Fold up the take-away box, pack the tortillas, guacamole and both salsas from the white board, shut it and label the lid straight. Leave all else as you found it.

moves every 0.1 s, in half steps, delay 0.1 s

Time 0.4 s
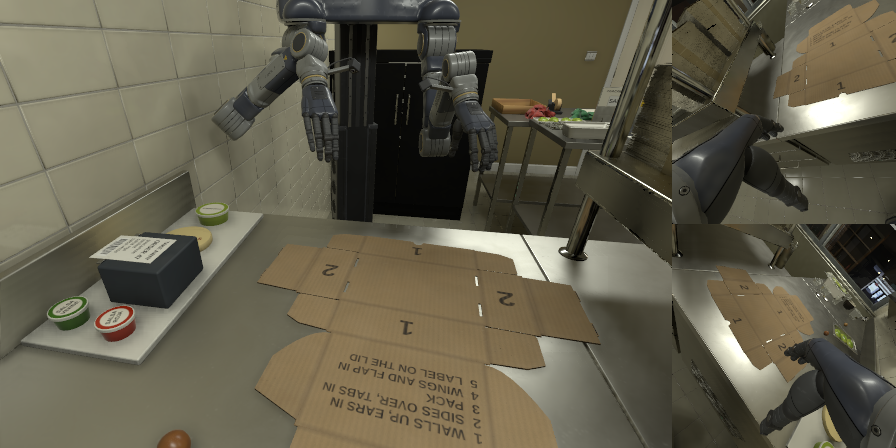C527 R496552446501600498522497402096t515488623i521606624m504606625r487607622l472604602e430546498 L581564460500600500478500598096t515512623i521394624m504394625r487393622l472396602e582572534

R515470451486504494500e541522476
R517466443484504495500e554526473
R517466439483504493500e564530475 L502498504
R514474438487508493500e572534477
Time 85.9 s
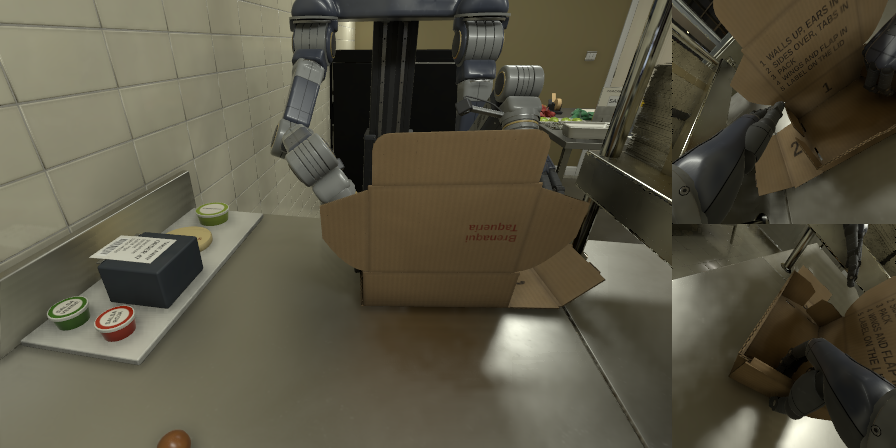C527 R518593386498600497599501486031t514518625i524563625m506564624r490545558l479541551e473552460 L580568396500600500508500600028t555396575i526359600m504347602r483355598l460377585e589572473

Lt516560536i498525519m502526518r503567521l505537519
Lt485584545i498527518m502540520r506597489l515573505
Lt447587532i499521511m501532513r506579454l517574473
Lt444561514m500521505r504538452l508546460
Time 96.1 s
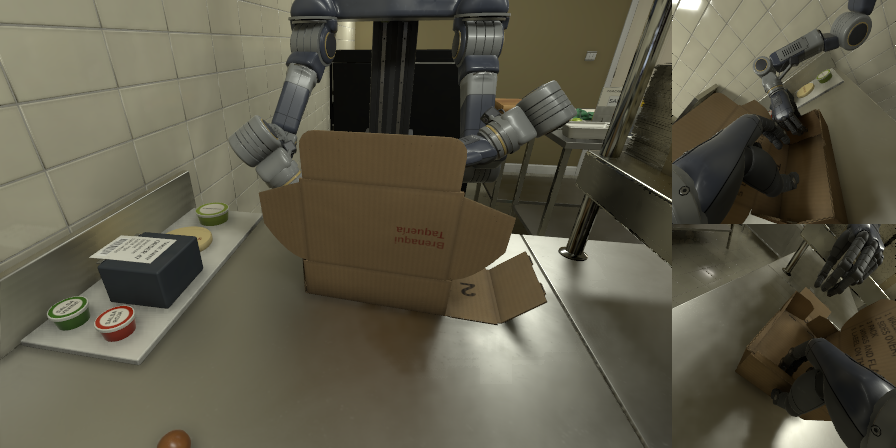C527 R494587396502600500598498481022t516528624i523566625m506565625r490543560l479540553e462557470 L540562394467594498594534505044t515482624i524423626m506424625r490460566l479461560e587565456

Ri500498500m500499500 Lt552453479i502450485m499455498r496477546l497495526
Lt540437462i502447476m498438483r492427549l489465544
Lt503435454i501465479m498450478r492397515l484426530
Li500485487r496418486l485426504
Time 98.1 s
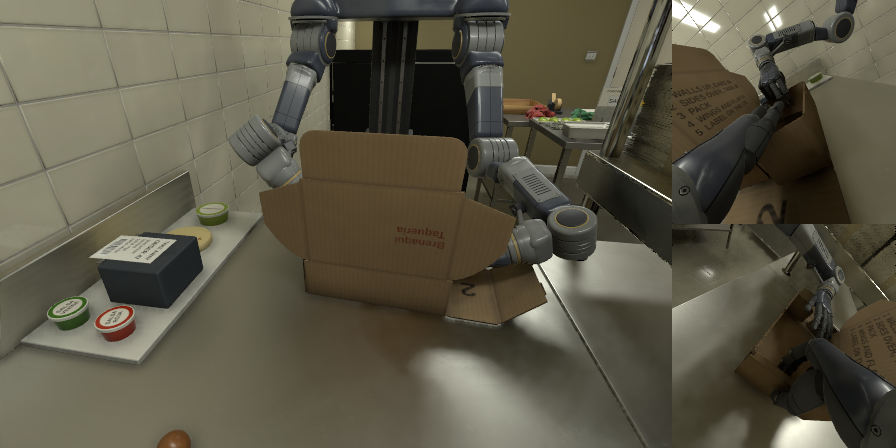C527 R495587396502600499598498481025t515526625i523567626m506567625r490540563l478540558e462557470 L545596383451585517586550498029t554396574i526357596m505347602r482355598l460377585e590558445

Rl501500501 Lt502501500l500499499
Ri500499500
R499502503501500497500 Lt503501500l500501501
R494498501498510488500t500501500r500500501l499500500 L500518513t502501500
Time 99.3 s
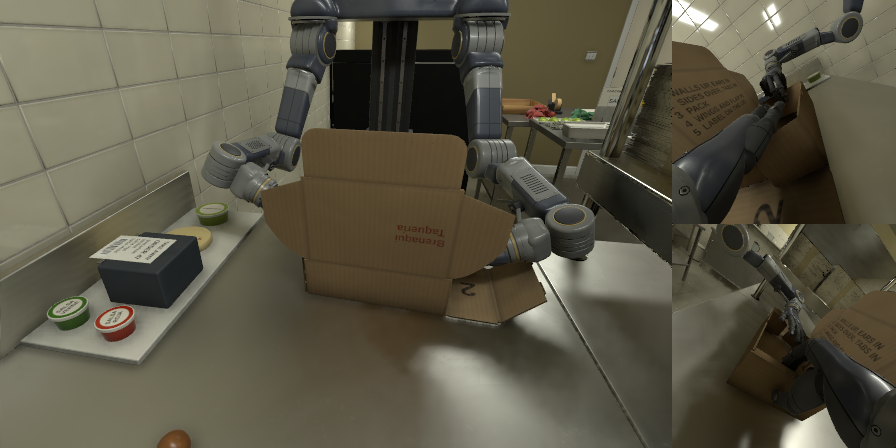C527 R493586396538592489588460473025t515527625i524567626m506567626r490541562l478540558e464563478 L545596384451586517587550498029t555396574i526357596m505347602r482355598l460377584e591559447

R501534502505500504500r500499501
R503538501508500511500
R503538501513500520500 Lt503501500
R505538502515500524500 Ll500500501
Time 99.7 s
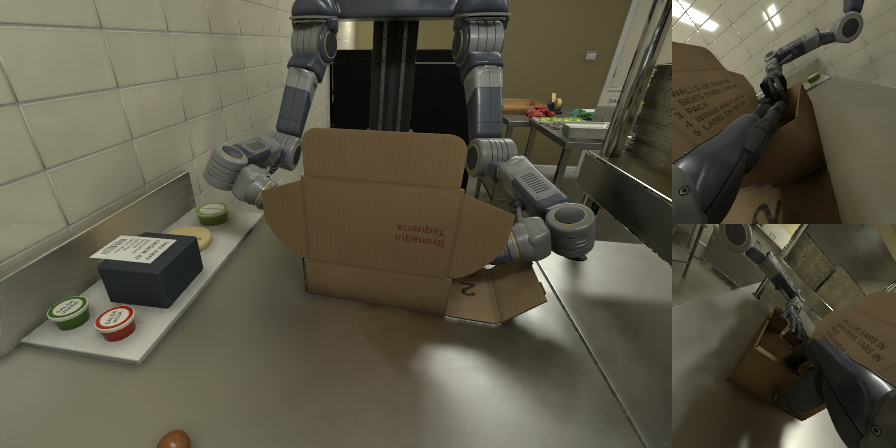C527 R493587395533594488590465474024t515527625i524566626m507565625r490542561l478540557e464562478 L545596385451586517587550498030t556396575i526357596m505347602r482355598l460376584e591558446

R507538501516500526500m500501500
R507538501518500525500 Ll501502502
R506540503517502523500 Lt503501500l501502503
R506540503517500518500r500499504
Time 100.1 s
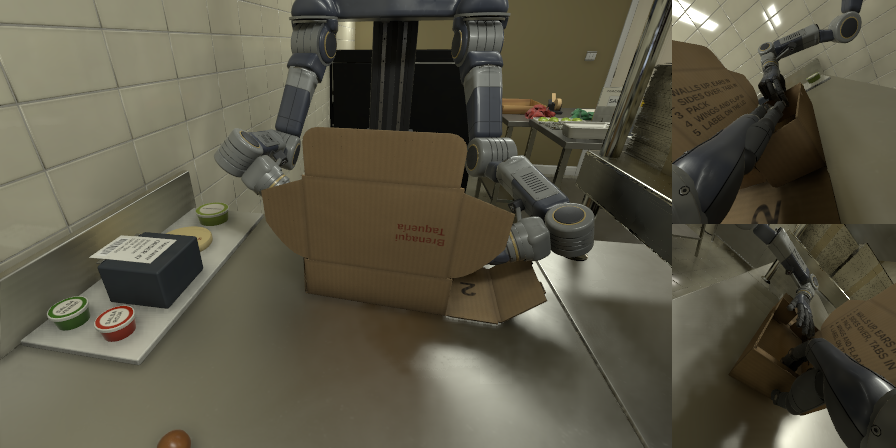C527 R493587395515598491594483472024t515527625i524566626m507566625r490541558l478540557e463561476 L545596385451586517587550498030t557396575i526357596m505347602r482355598l460378585e591558446

R505540504516500512500r500499505 Ll500501501
R503538505511498499500r500499507 Lt501500500l500503503
R499536507507498483500r500499509
R495534507504498473500r500500510 Lt502501500l499500499
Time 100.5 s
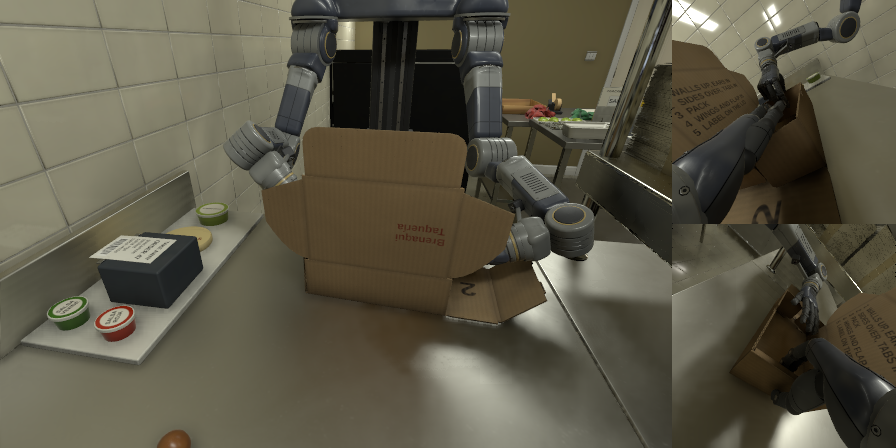C527 R493587395515599491595483472024t515527625i524566626m507566625r490539557l478540557e464561476 L545596385451586517587550498030t558397574i526357596m505347602r482355598l461380588e591559446

R493534508503500471500r500500510 Ll500499499
R494534506505500470500r500500509 Lt501501500l500498498
R496534505504498473500r500501509 Lt501500500l500498498
R497534504507500483500r500500509 Lt501500500l499498498
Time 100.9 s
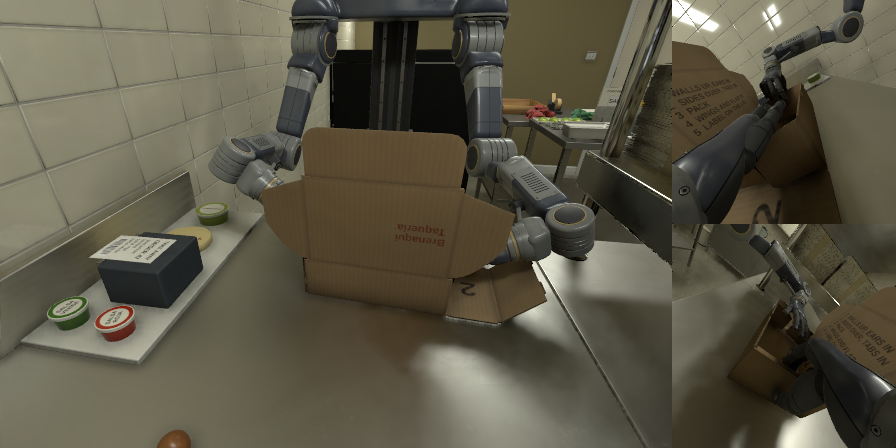C527 R493587395533593487590465474024t515527625i524566626m507566625r490541562l478540557e464563478 L545596385451586517587550498030t556396574i526357596m505347602r482355598l461378587e591559446

R499534503511500494500m500499500 Lt501500500l499499498
R503528501515500510500r500499507 Ll499499498
R507522501518500525500t500505499i500494499r500498505l501499502 Lt502501500l500499498
R511516499520500528500t500507499i500497499m500500499r500499501 Ll500500499
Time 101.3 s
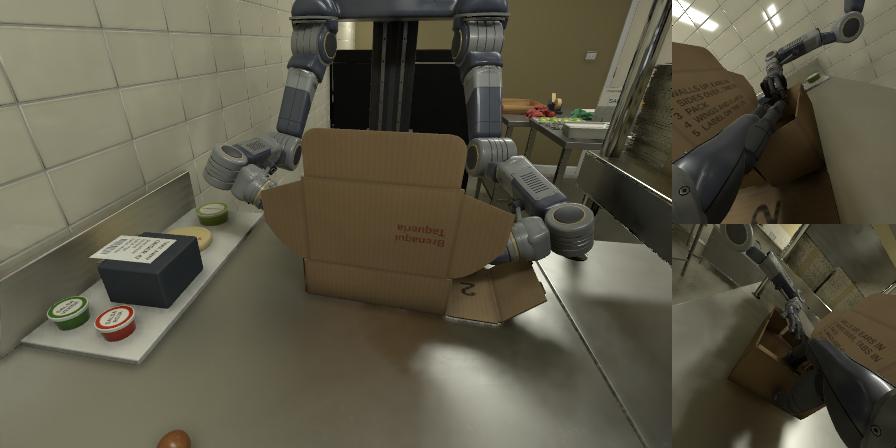C527 R492587396529595488591469473023t515528625i524566626m507567626r490541566l478539558e464563478 L545596385451586517587550498029t556396574i526357596m505347602r482355598l459376584e591559446

R511508499518500529500r500499500e489484479 Lt502501500
R509506500515500528500t500504500 Lt500501500
R505504502513498525500t500503500m500501501 Ll500498498
R502504504511498521500t500503500i500499500r500501502
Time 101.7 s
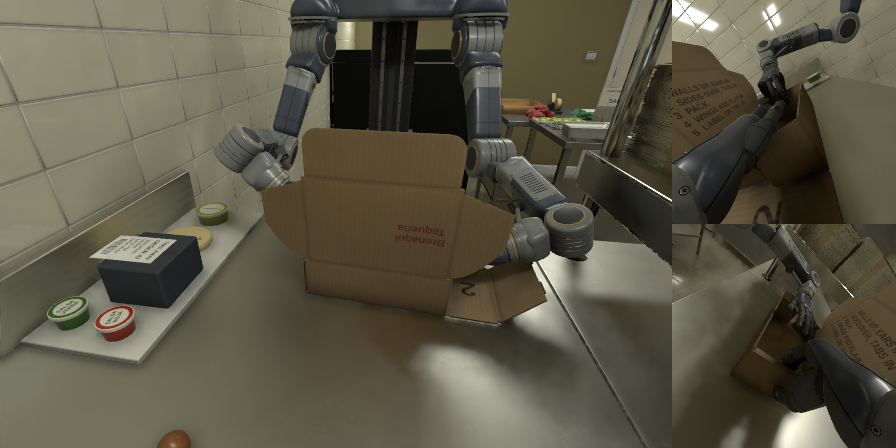C527 R492586396510599495595489471017t515534624i524565625m507567625r490539564l479539559e462560475 L545596385451586517587550498029t554396574i526357596m505347602r482355598l460377583e590559447

R500504504509500518500t500504500 Lt504501501
R500506504507500512500t500504500i500499500 Lt505502501l500501501
Rt500500499m500499500
R500506504503498505500t501511496i499492498m499493498r500501500l500501499 Lt500500501l500501502
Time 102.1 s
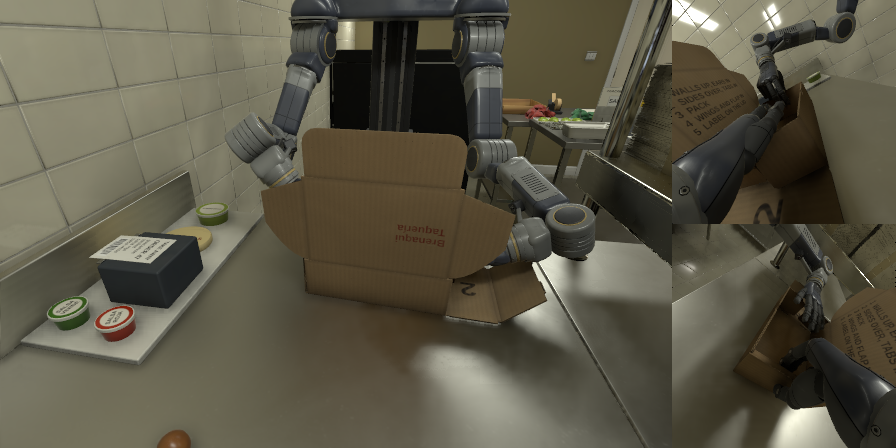C527 R492586396502600499596498470015t515536625i524566626m507568626r490540564l479539559e462559473 L545596385451586517587550498030t557397574i526357596m505347602r482355598l460376582e591559447

Rt503524489i498485495m499487494r500501498l500500498
Rt504533484i497480493m499482492r500500497l501500497 Ll501501502
R499506503503500501500m499484493r500500497l501500497 Ll501503504
Rt505532483m500487494r500500497
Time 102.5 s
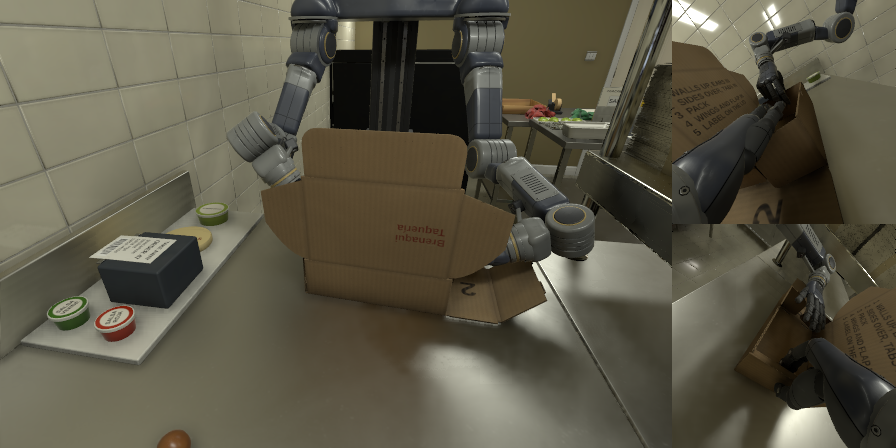C527 R492586396500600499596500471007t515539623i523561625m506562624r490541562l479539557e462558472 L545596385451586517587550498030t556396575i526357596m505347602r482355598l460376584e591559447

Ri498488495m500491496r500501498l500500498 Lt501500500
Rr500501498l500500498 Ll500501501
R501502502r499501498l500501498 L498514513510498502500t502500499l500501501
R501498502502500499500t504530484r499500498l500501498 L499512514518498500500
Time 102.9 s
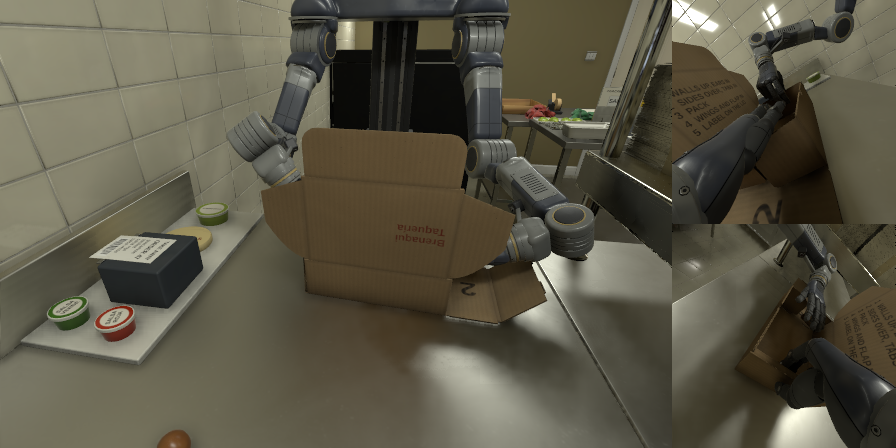C527 R492586396500600499596500472004t515541623i523559624m506560623r490544559l479539554e462558472 L545596385451585518587550500029t556396574i526357596m505347602r482355598l461379587e590559447

R501496502i498488495l500501498
R500496500 L498512510507500501500t502501500
Ri499487495r500500498l500501498 L499514507507500501500t500501500l499500500
R498498501 L499514507t499500501l499500499
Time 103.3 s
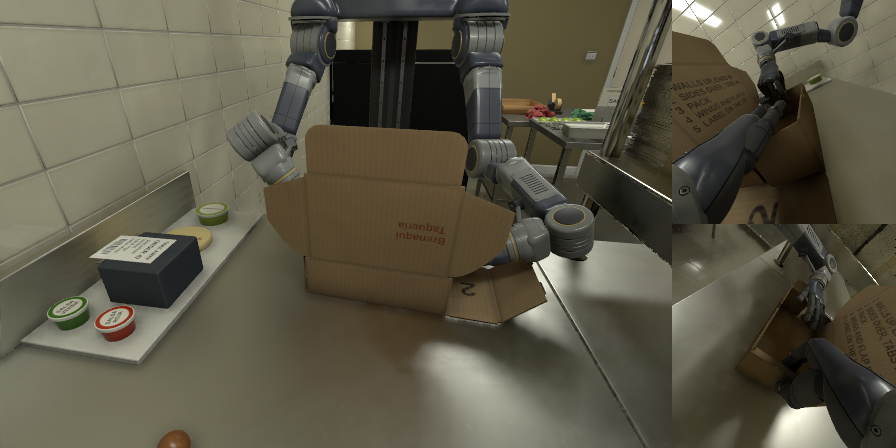C527 R492586396500600500596500472004t515541623i522559624m506560623r489544558l478540552e462558472 L545596386451585521587550502030t557396574i526357596m505347602r482355598l461379588e590559447

hold
L498514510l500499498
Lt499500500l500499499
Rt503526486i497488495m499492496r500499499l500501500
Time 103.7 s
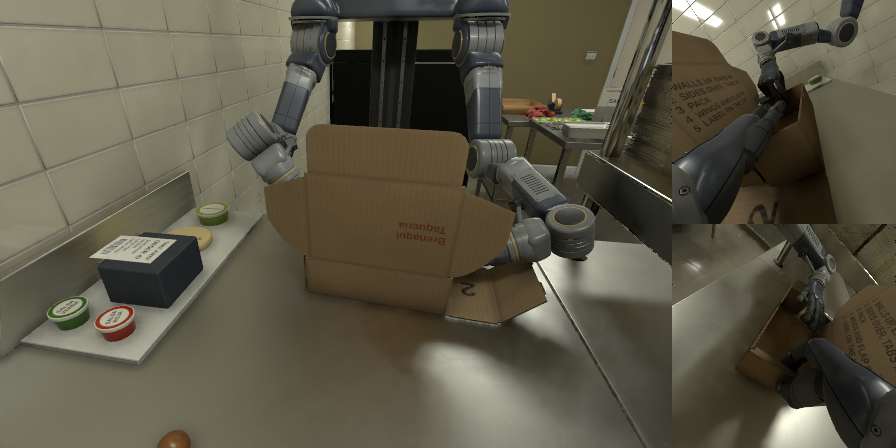C527 R492586396500600500596500472004t515541623i524559624m506560623r489544557l478541551e462558472 L545596386451585521587550502030t556396575i526357596m505347602r482355598l460379586e591559447

R499510503499500494500t503523489i498490496m499493497 Lt499500500
R499522503496500488500t502521490i498491496m499495498
R499530503497502486500t502519491i499492497 Lt499500500l500499500
R497540504500502487500t501518492i499494498m500497499
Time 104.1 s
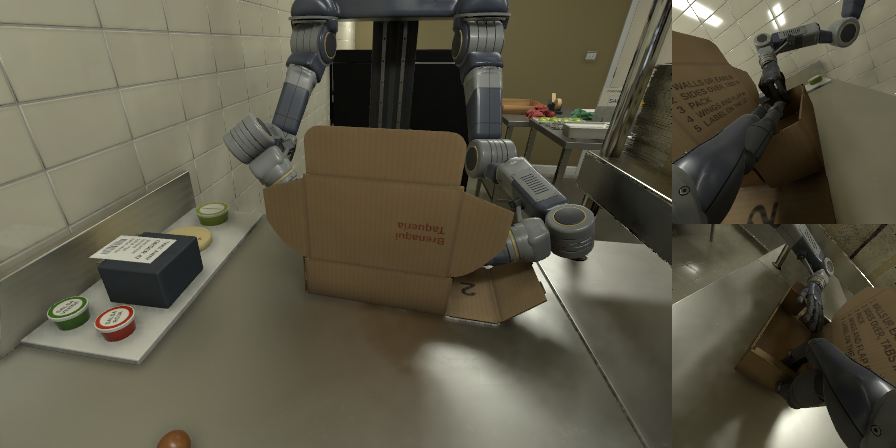C527 R492586396505600497596494472004t515540623i523559624m506560623r489544556l478542551e462559474 L545595386451585521587550502029t554396574i526357596m505347602r482355598l460378586e590559447

R497548504501502488500t502518493m500496498 Lt501500500l500499499
R496554505503502489500t502517493
R496556505506502490500
R496558505508502494500t502517494m500497499r500499499 Lt502501500
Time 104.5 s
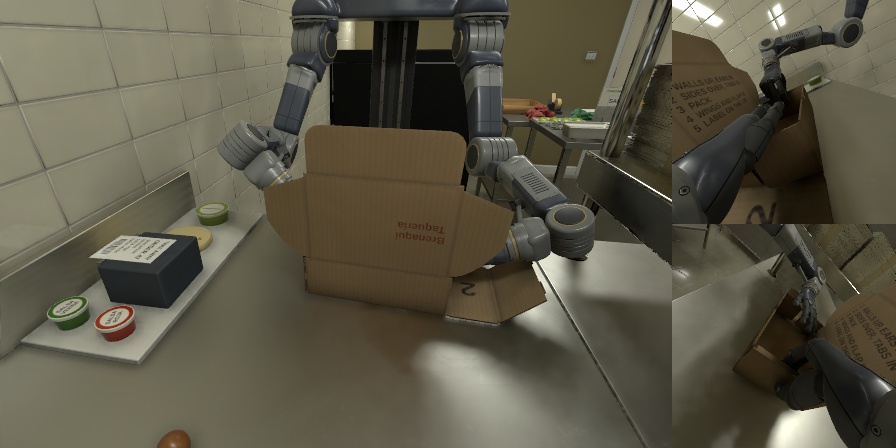C527 R492587396513599492595486473005t516539623i523558624m506559623r489545558l478542551e462560475 L545595387451584522587550502029t554396574i526357596m505347602r482355598l460378586e590558446

R497504495503500501500 L497504495500500500500
Ll499498497
Rm500495498
R502504504t501515494r501499499
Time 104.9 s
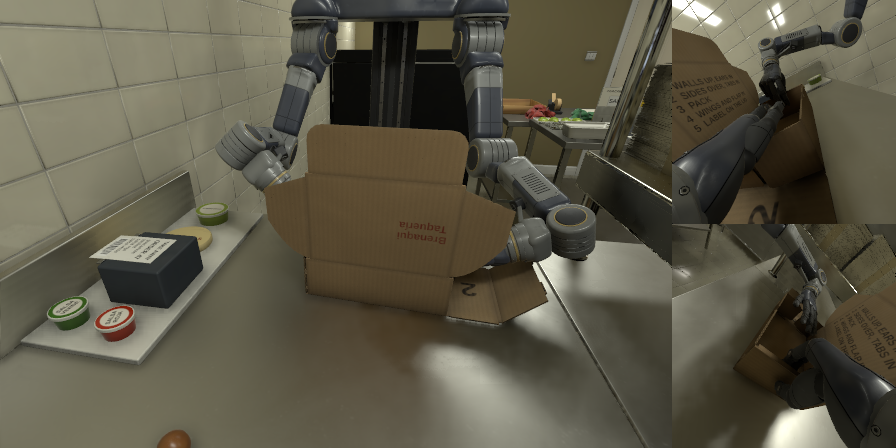C527 R491587395512599492596486474005t516541623i524560624m506561624r489544557l478542551e462560475 L545595385451585522587549502030t556396574i526357596m505347602r482355598l460378587e590559446

Ll499498496
R505502502504502498500t501508497i499496499m500497499r500499499 Ll499498496
R512500501508502498500t501501500i500499500m500499500r499500500 Lt499500500l499498495
R513496500510502497500t501499500i500502500m500502500 Ll500498495
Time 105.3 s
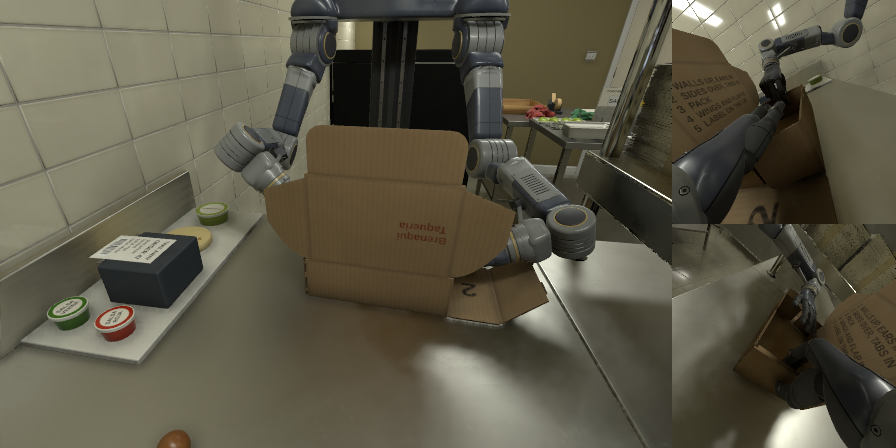C527 R492587395512599494595486473006t515539623i523560624m506561624r490544557l478542551e462560474 L545595385451585522587550502030t556396574i526357596m505347602r482355598l460378587e590559446

R512496501t501499500i500504500m500504500 Ll500497495
R509496500t501498499i500505500m500505500 Ll500498495
Rt501499499m500503500 Lt501500500l500497494
Ri501500500m500499500 Ll500499497
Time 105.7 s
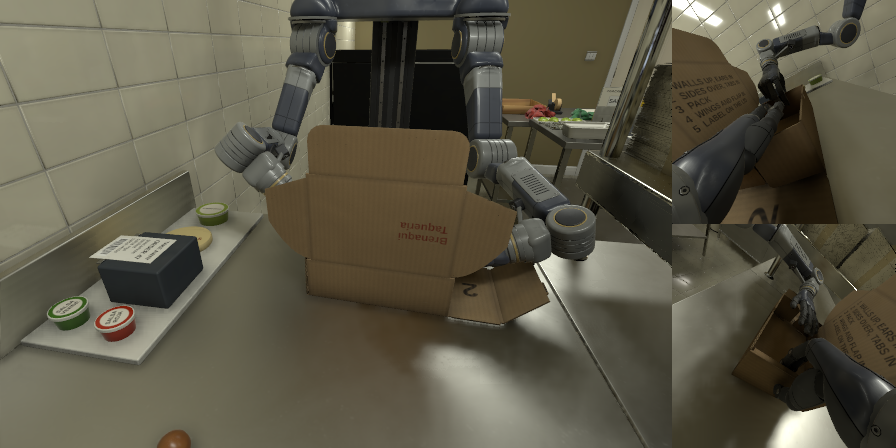C527 R493586394513599497595486472015t515534624i523564625m506565624r489544557l478542551e462559473 L545595385451585522587550502029t554396574i526357596m505347602r482355598l460375581e590559446

Ri500499500m500498500 Ll500500499
Ll500501501
R501488502t501503499 L501494502496498497500t499500500l500501502
R497466504 L500476496488494495500l500501502
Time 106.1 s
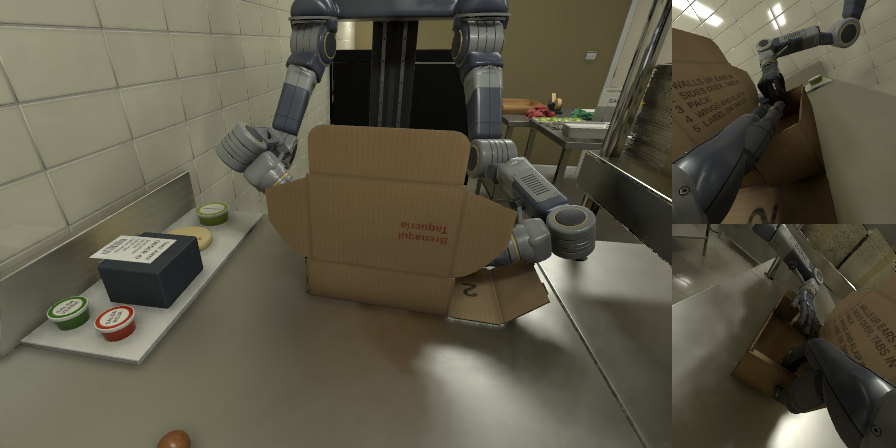C527 R493586394514599497595486472015t515533623i524564625m506563624r489544557l478542551e462559473 L545595385451585521587549502029t555396574i526357596m505347602r482355598l460375579e590559447

R499444503 L502454492484488486500t501500500l500501504
R508432498501502502500 L507434496482478475500l500502504
R526438493501504506500t500496501m500501500r500499502l500499501 L513424502485470467500
R562470480504506512500t499494501i500501500r500500502l500500502 L522420507492460459500l500501502
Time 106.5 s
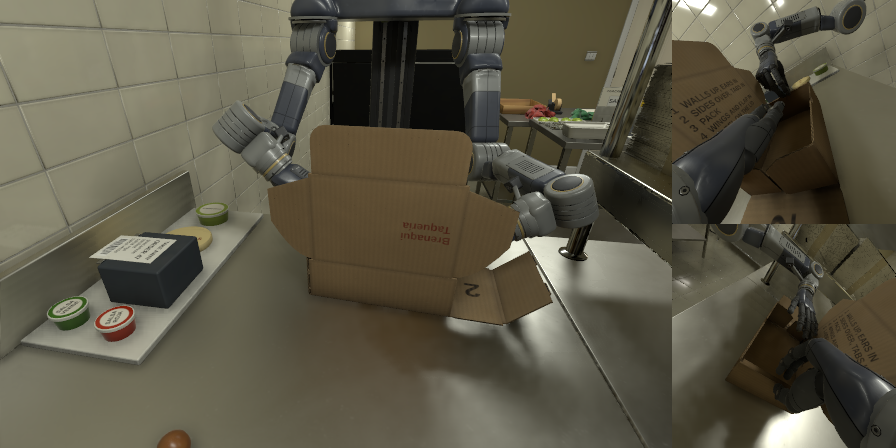C527 R494574394512599497595487471013t516536623i523564625m506563624r489544557l478542551e461556469 L547585383463593506593537508029t556396574i526357596m505347602r482355598l460376584e590564454

R590504470506506515500t499493502i500502501m500502501r501497504l501498505 L532424508496450459500
R591534467503506514500m500502501r501499503l501499503 L546442505501442468500
R574558474501506511500t500497501r501497505l501498505 L558460498504436478500
R547576486501504506500i500501500l501499504 L566474496506434486500
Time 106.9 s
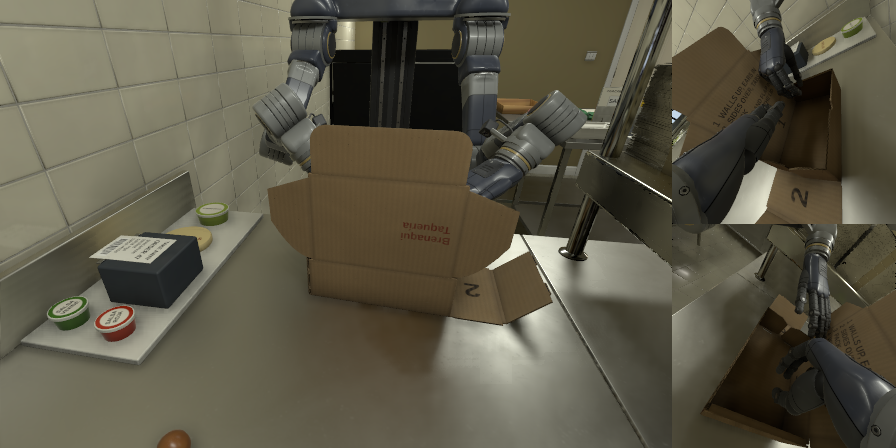C527 R512576388502600500594498466022t515529624i523566625m506565625r490542561l478540555e469553462 L556571384490599496588511545029t556396574i526357596m505347602r482355598l460377585e590566458

R523582497r500498503 L570482495505432493500
R510574502r500500502 L570488495504432495500
R505560502l500500501 L567490494504434495500
R504546500 L562492494504438495500
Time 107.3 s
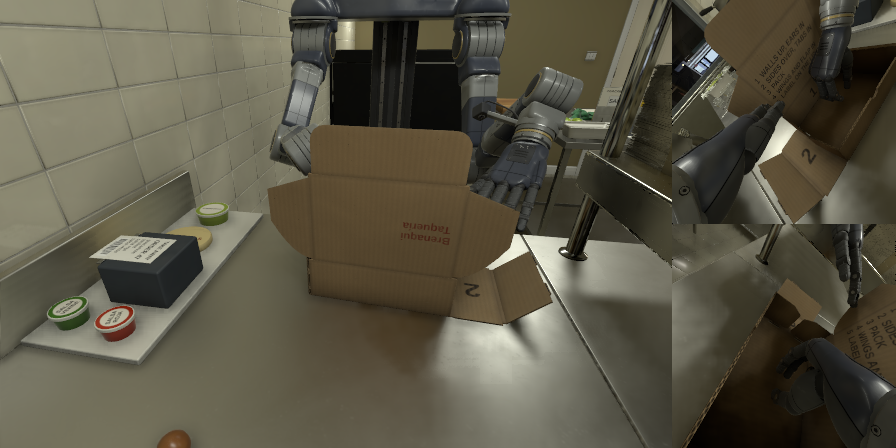C527 R517593386500600501594500465023t515528625i523566625m506566625r490540565l479539559e472556465 L572567382498600497554504584029t556396574i526357596m505347602r482355598l460377585e591568462

R504530500 L552494495504450495500
R502528504 L528498497503474496500
R500528504t498502500
hold
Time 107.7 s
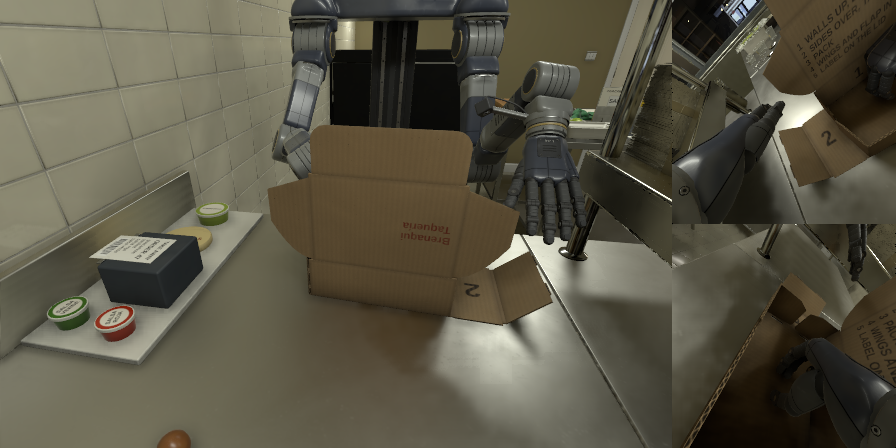C527 R518595386500600500594500465025t516526625i523566625m506566625r490541566l479539559e473556464 L581566382501600499527501596029t556396574i526357596m505347602r482355598l460377585e590568462

hold
hold
Rt497503499
Rt497504499 L501500497
L500500496
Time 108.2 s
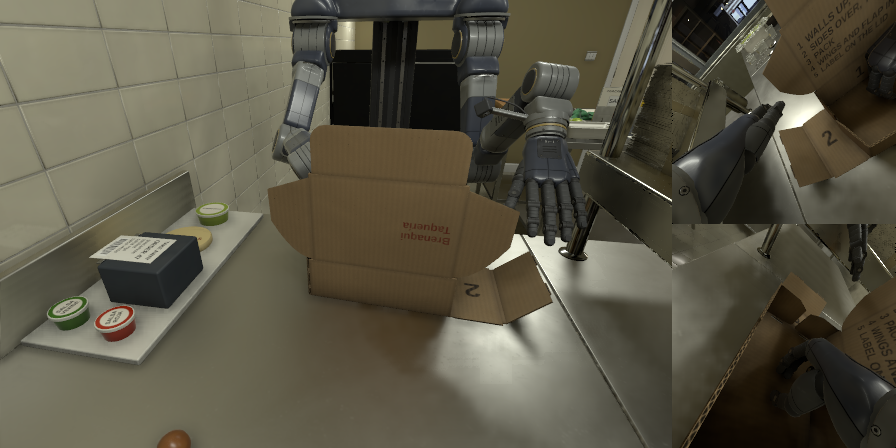C527 R518595386500600500594500465026t516525624i523566625m506566625r490541566l479539559e473556464 L581566382501600499528501596029t556396574i526357596m505347602r482355598l460377585e590568461

Rt498504499
Rt499507499i500498500m500498500r500500499l500500499
Rt500511498i500496499m500496499r500500497l501500497
Rt500515497i499494499m500494498
Rm500496498r500500497 Lt505504502i500502503m500501501
